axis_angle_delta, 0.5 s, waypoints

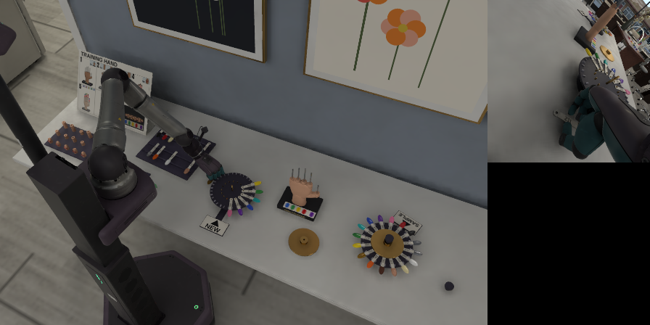R 455 -70 -2, -1 0 -100, 8 -100 0, 6, tips 17 32 107, 18 61 108, 6 43 74, -10 41 66, -21 39 59. Base. Camera -384 -880 1501, 50 39 -78, 57 -82 -4

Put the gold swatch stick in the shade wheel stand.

position: -0.1 -0.1 -0.3; rotation: 0.68 -0.21 -0.70 0.3; gripper: 0.0; thumb: 0.0 0.5 0.0; index: 0.0 -0.4 0.1; middle: 0.0 0.0 0.0; ring: 0.0 0.0 0.0; little: 0.0 0.0 -0.1
base: 0.0 0.0 0.0
